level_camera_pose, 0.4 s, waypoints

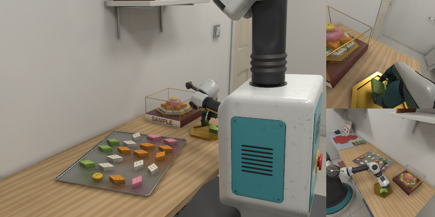R 187 564 1502, -21 97 15, 58 0 82, 17, tips 15 23 124, 15 66 126, 7 44 67, -10 41 59, -22 41 54. Base. Camera 610, -1 32 95, 100 2 0
R547641625479597515558500582017t500500500i500500500m500500500r500500500l500500500 B500500500

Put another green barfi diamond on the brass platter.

R546642626480597516558499582002t501508499i501492498r500500501
